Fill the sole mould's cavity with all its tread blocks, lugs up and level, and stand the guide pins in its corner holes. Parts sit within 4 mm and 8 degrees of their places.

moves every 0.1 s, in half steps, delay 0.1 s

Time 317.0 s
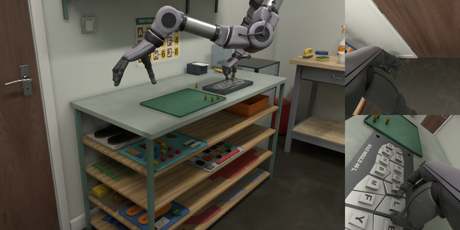C521 R589629755498600497417496445018t515522624i522566625m505545563r488543555l472540551e621511738 L467569500500600500600500506096t515512623i526395624m505394625r484394622l460398603e567536523

R500470500t500501500i500502500m500500502r500499502l500499501
R500468500t500505500i500498500m500499506r500499505l500499504
R500470500t500506500m500498507r500499505l501497505
R500480500m500499507r500499505l501498506
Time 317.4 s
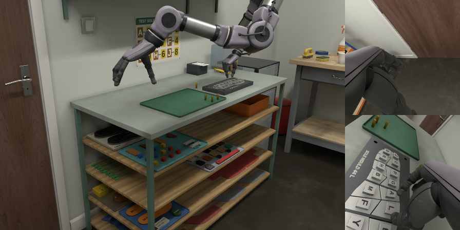C521 R589623755498600497417497445018t515523625i522569626m505544567r488542559l473539553e623504742 L467569500500600500600500506096t515512623i526395624m505394625r484394622l460398603e567536523

Ri500499500m500500505r500499505
Rr500499504l500500503
Rm500501502r500499503
Rr500499502
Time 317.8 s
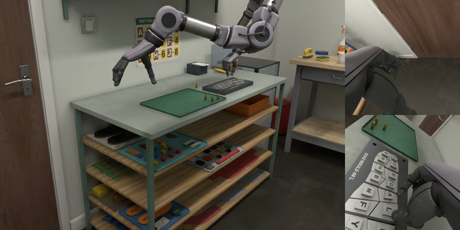C521 R589621755498600497417496445014t515526625i522567626m505543573r489541565l473537559e622501743 L467569500500600500600500506096t515512623i526395624m505394625r484394622l460398603e567536523

Rt500496501i500505501m500500505
Rt500485502i502518502m500502521
Rt500472501i503529501m500523542
Rt500468498i503528498m500555544
Rt500476496i502520496m500553528
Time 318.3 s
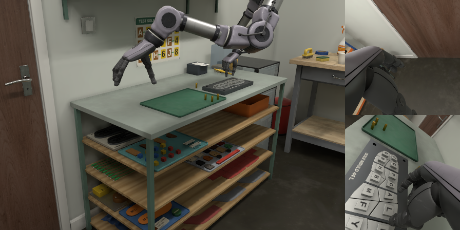C521 R589621755498600497417496445040t515511627i524585628m505547597r489540566l473537559e622501743 L467569500500600500600500506096t515512623i526395624m505394625r484394622l460398603e567536523

Ri501510497m500537509
Rm500517500
hold
hold
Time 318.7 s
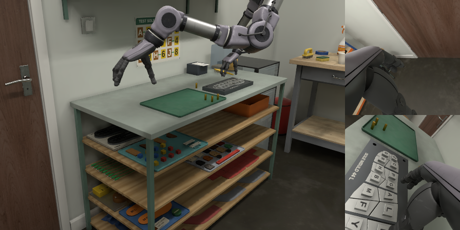C521 R589621755498600497417496445096t515488623i526604625m505602626r489540566l473537559e622501743 L467569500500600500600500506096t515512623i526395624m505394625r484394622l460398603e567536523

R483498496500492500500t500507502i500497501m500497500
R464498489500484500500t500511502i499493501m500493500
R441496480500476500500t500513501i499491500m500490500
R429496471502472499500t500512500i499491500m500490500
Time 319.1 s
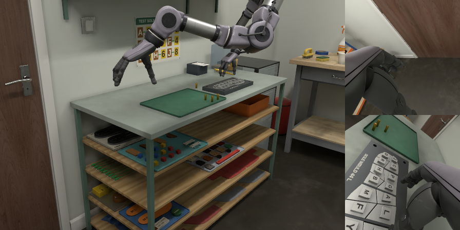C521 R585621754498600497420496441093t515493624i525601626m505602625r489540566l473537559e621501744 L467569500500600500600500506096t515512623i526395624m505394625r484394622l460398603e567536523

R412496467502466499500t500509499m500489500
R404498464502460499500t500509500i500495499m500489500
R397498462503458500500t500510500i499493499m500489500
R398498460503458500500t500511500i499490500m500489500
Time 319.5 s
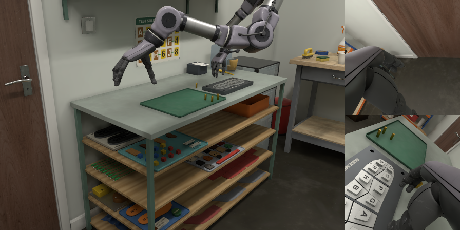C521 R569620747499600497436497423068t515507624i525591626m505589625r489540566l473537559e615504744 L467569500500600500600500506096t515512623i526395624m505394625r484394622l460398603e567536523

R401500461503460500500t500511500i499490500m500489500
R408500465503462500500t500510500i499489500m500489500
R419502469503466500500t500509500i499489500m500489500
R428504474503470500500t500502500i499489500m500495500
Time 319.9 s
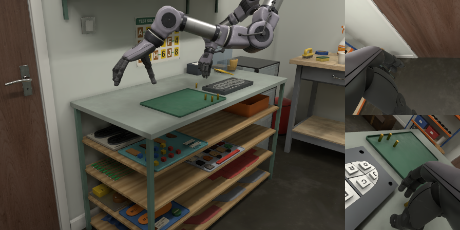C521 R548620739500600498461498408042t515520624i523578625m505575625r489540566l473537559e607517738 L467569500500600500600500506096t515512623i526395624m505394625r484394622l460398603e567536523

R442514478503476500500t500503500i500495500m500496500
R455520483502482499500t500499500i500499500m500499500
R474524488502490499500t501505499i500499499m500497499r500500499
R489524493500496500500t500501500i500498500m500499500r500500501
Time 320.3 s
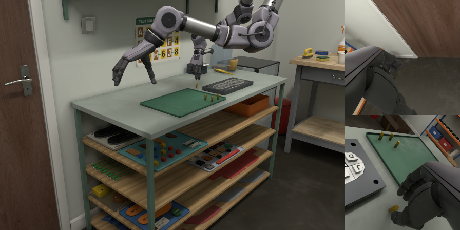C521 R536622735500600499478499403030t515524625i523570625m505568625r489540566l473537559e596527729 L467569500500600500600500506096t515512623i526395624m505394625r484394622l460398603e567536523

R500516500t500502500m500499500r500501500
Rt500505499i500497500m500498500r500500499l500500499
R500500500t500501500i500499500m500501500r500500499l500500501
Rt500499500m500501500r500499500
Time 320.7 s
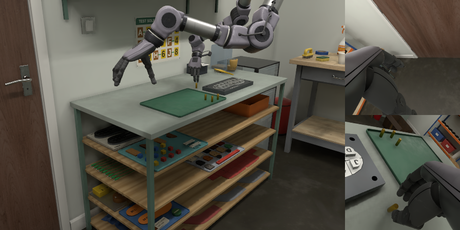C521 R534626734500600499480499402025t515527624i522567625m505566625r489540566l473537559e592530726 L467569500500600500600500506096t515512623i526395624m505394625r484394622l460398603e567536523

Rr500500501l500500501
hold
R498502501
R497510500
R497518497501500502500
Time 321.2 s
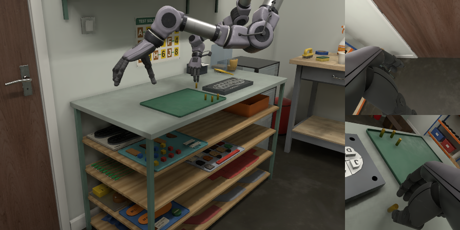C521 R535626734500600499479499402026t515526624i522567625m505567625r489540566l473537560e592530726 L467569500500600500600500506096t515512623i526395624m505394625r484394622l460398603e567536523

R497524497
R500524500
R498520501
R502516499
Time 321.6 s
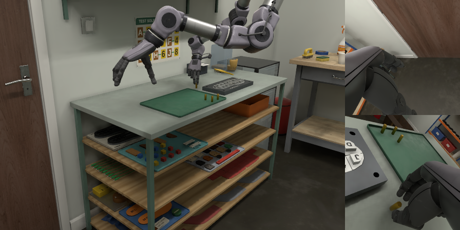C521 R534630734499600500479500402026t515526624i522567625m505567625r489540566l473537560e588532723 L467569500500600500600500506096t515512623i526395624m505394625r484394622l460398603e567536523

hold
R500502500
hold
Rt500501500i500498500m500499500
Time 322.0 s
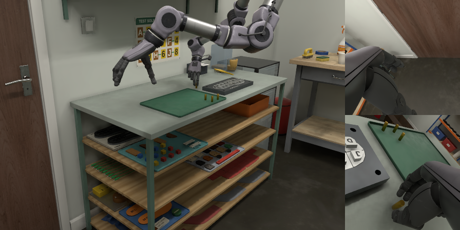C521 R534632734500600500479500402026t515526624i522567625m505567625r489540566l473537560e586533722 L467569500500600500600500506096t515512623i526395624m505394625r484394622l460398603e567536523

Rt500504500i500495500m500495500
hold
Rt500504500i500495500m500495500
Rt500504500i500495500m500495500
Ri500495500m500495500
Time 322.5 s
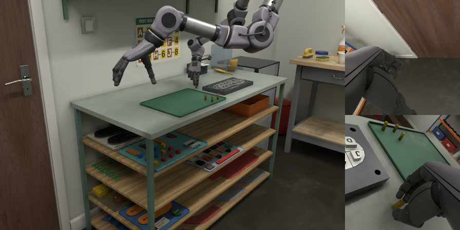C521 R534632734500600500479500402017t515530624i522562625m505562625r489540566l473537560e586533722 L467569500500600500600500506096t515512623i526395624m505394625r484394622l460398603e567536523

Rt500503500i499495500m500495500
Rt500504500i499495500m500495500
Ri499494500m500495500
Rt500499500i500499500m500495500
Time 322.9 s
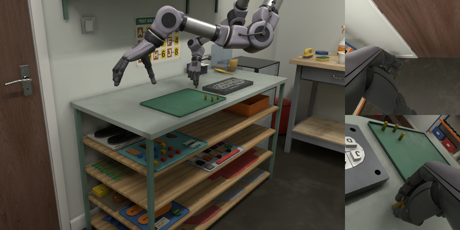C521 R534632734500600500479500402008t515534624i521556626m505556625r489540566l473537560e586533722 L467569500500600500600500506096t515512623i526395624m505394625r484394622l460398603e567536523

Rt500503499i500497499m500499499
Rt501507498i500497498m500499498r500500498l500500498
Rm500500499r500500497
R500498500t501506499i500497499m500498499l500500497
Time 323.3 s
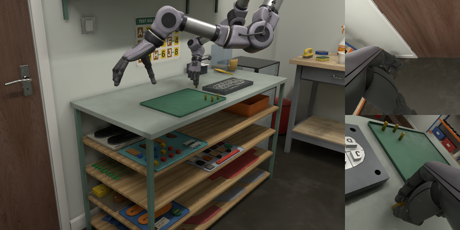C521 R534632734500600500479500402006t515534624i521554626m505554625r489540566l473537559e586533722 L467569500500600500600500506096t515512623i526395624m505394625r484394622l460398603e567536523

R500494500r500500497
R500486500t500504499l500500498
R501478502r500501498l500501498
R500464503
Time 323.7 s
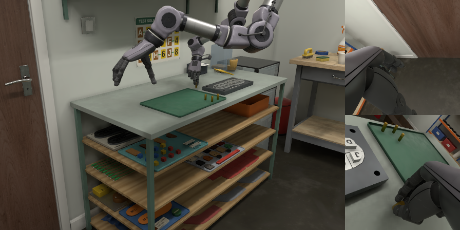C521 R534631734500600500480500402005t515535624i521555626m505555625r489540562l473537556e588533723 L467569500500600500600500506096t515512623i526395624m505394625r484394622l460398603e567536523

R498452501
R500446500
R502448499t500505499r500500499
R502466499t500506498
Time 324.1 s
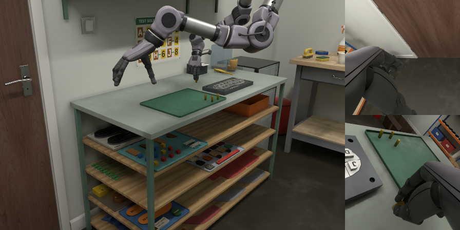C521 R534622734500600500479500402005t515535624i521555626m505555625r488541561l473538555e595528729 L467569500500600500600500506096t515512623i526395624m505394625r484394622l460398603e567536523

Rl500500499
Ri500496499
Rm500497499r500501499
Rl500501499 B499500500
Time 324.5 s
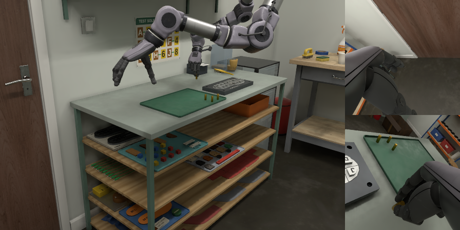C521 R534618734500600500479500402005t515535624i521555626m505555625r488541560l473538554e597525732 L467569500500600500600500506096t515512623i526395624m505394625r484394622l460398603e567536523

B492498500
B480493500
B465488500
B453483501
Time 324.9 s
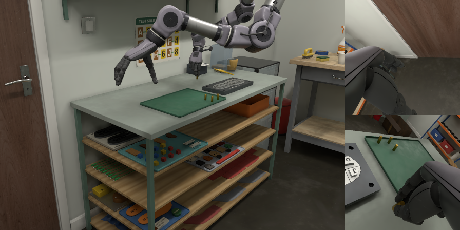C521 R537618734499600500480500402005t515535624i521554626m505555625r488542559l472539553e600525733 L469569501500600500600500506096t515512623i526395624m505394625r484394622l460398603e570536524

B445481501
B442480501
B444481500
B451483500
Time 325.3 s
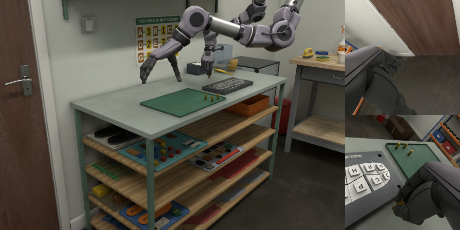C521 R558618743500600500480500402005t515535624i521554626m505555625r488542559l472539553e621525742 L491569509500600500600500506096t515512623i526395624m505394625r484394622l460398603e591536533

B461487500
B474492501
hold
hold
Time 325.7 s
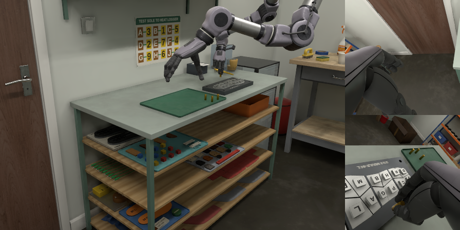C521 R575618750500600500480500402005t515535624i521554626m505555625r488542559l472539553e638525748 L508570516500600500600500506096t515512623i526395624m505394625r484394622l460398603e608536539

hold
hold
hold
hold
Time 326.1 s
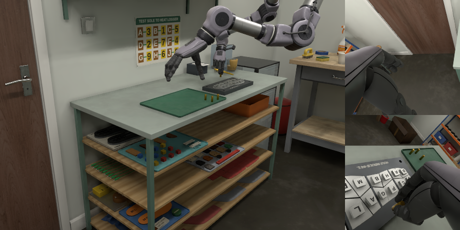C521 R574618750499600500480500402005t515535624i521554626m505555625r488542559l472539553e638525748 L508569516500600500600500506096t515512623i526395624m505394625r484394622l460398603e608536539

hold
R512496514500510500500
R525490529500520500500
R542486546500530497500
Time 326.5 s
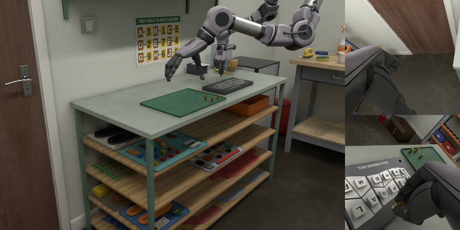C521 R576617751500600500475500403005t515535624i521554626m505555625r488542559l472539553e639524749 L508569516500600500600500506096t515512623i526395624m505394625r484394622l460398603e608536539

R549488555499538498500
R558492566499548498500
R565494573499552498500
R564498572499550498500
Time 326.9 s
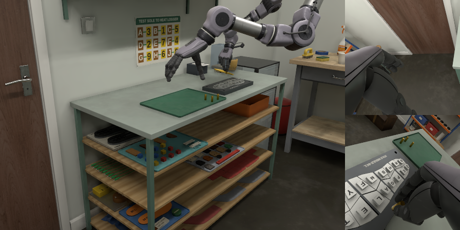C521 R587615763501600499449500414005t515535624i521554626m505555625r488542559l472539553e646512758 L508569516500600500600500506096t515512623i526395624m505394625r484394622l460398603e608536539

R560504567499548498500
R551514557499540498500
R539524543499530498500
R524536525500518500500
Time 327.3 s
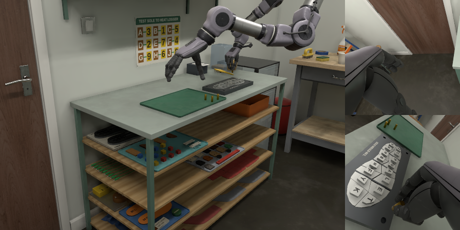C521 R598617776502600498425500434005t515535624i521554626m505555625r488542559l472539553e649505762 L508569516500600500600500506096t515512623i526395624m505394625r484394622l460398603e608536539

R509542508
R500538500
R499528498
hold
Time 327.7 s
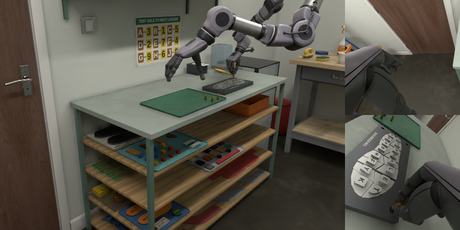C521 R600624778501600498421500438005t515535624i521554626m505555625r488542559l472539553e648513757 L508569516500600500600500506096t515512623i526395624m505394625r484394622l460398603e608536539

R500504500
hold
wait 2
R500502500
R500504500502502499500
